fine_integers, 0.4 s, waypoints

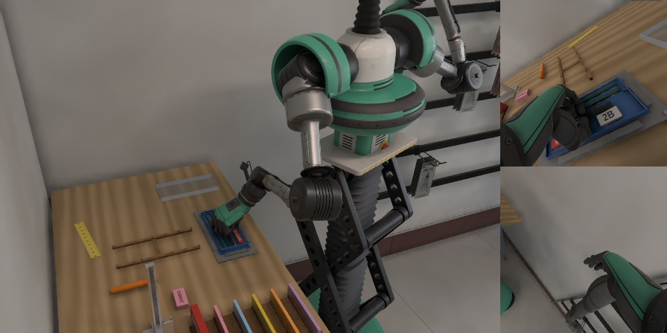R 174 -410 487, 0 0 -100, 100 0 0, 96, tips 15 -12 123, 21 106 124, 4 106 125, -13 107 122, -28 104 102. L 209 311 10, 16 -6 -99, -35 -94 0, 0, tips 17 -34 106, 19 -55 107, 7 -44 68, -10 -41 60, -22 -41 55. Base. Camera -686 1042 901, 63 -59 -50, -68 -73 1
17397,-40977,48690,-22208,-22205,-21,9600,1499,-1205,12306,2110,10565,12424,396,10633,12532,-1253,10670,12162,-2814,10437,10222,20910,31120,987,30491,-5427,2637,17,1722,-3444,10635,1922,-5517,10725,655,-4406,6815,-1008,-4109,6037,-2172,-4054,5495,0,0,0

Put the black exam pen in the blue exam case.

17426,-40965,48692,-22207,-22205,-17,9600,1492,-1201,12307,2112,10562,12425,393,10631,12533,-1256,10666,12164,-2815,10434,10224,20792,31043,1300,30659,-4633,2647,55,1752,-3737,10523,1955,-5277,10618,652,-4416,6751,-1018,-4105,6030,-2133,-4056,5512,0,1,-2
